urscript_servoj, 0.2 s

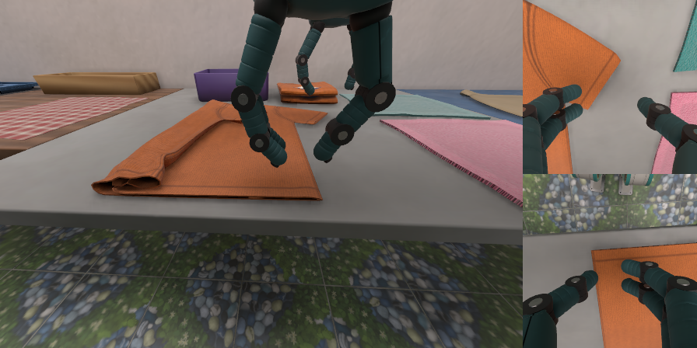R joints 121 39 -80 124 95 -82 12, 330 9 51, -1 1 -100, -14 99 1, 24, tips 0 -21 146, 12 20 147, -12 20 147. L joints 118 31 -75 67 -85 86 -19, 582 -39 70, 1 -10 -100, 15 -98 10, 59, tips 0 39 145, 12 -38 147, -12 -38 147. Torso joints 376. Base. Head 11 34. Camera 182 15 116, 81 17 -56, 20 -98 0
servoj([2.1050, 0.6883, -1.4038, 2.1622, 1.6589, -1.4322, 0.2104]) # right
rq_move(206) # right
set_thumb([0.000, -0.021, 0.146]) # right
set_index([0.012, 0.020, 0.147]) # right
set_middle([-0.012, 0.020, 0.147]) # right
servoj([2.0552, 0.5410, -1.3107, 1.1771, -1.4852, 1.4973, -0.3365]) # left
rq_move(135) # left
set_thumb([0.000, 0.039, 0.145]) # left
set_index([0.012, -0.038, 0.147]) # left
set_middle([-0.012, -0.038, 0.147]) # left
set_torso([0.376])
set_base([0.000, 0.000, 0.0000])
set_head([0.1995, 0.6000])

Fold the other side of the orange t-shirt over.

servoj([2.1036, 0.6922, -1.4037, 2.1646, 1.6584, -1.4315, 0.2084]) # right
rq_move(205) # right
set_middle([-0.012, 0.020, 0.146]) # right
servoj([2.0562, 0.5365, -1.3112, 1.1704, -1.4853, 1.4978, -0.3383]) # left
set_base([0.000, 0.002, 0.0002])
set_head([0.1979, 0.6000])
